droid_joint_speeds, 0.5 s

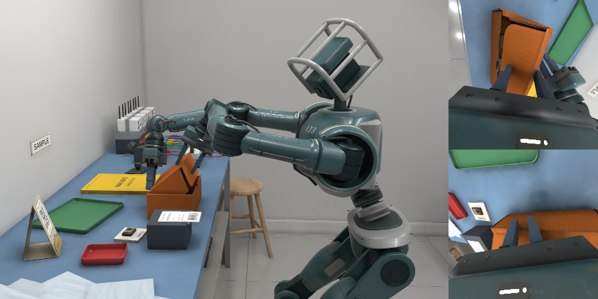R joints 98 7 -105 41 -57 72 30, 634 -24 83, 7 38 -92, 1 -93 -38, 20. L joints 102 11 -88 92 -106 90 -8, 512 -24 156, 48 1 -87, 87 1 48, 47. Torso joints 273. Base. Camera 277 1512 590, 7 -97 -24, -100 -7 -1

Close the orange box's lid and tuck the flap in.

[0.00, 0.00, 0.00, 0.00, 0.00, 0.00, 0.00, 0.82, -0.08, 0.03, -0.07, 0.16, -0.10, -0.04, 0.15, 0.47, 0.000, 0.000, 0.000, 0.000]
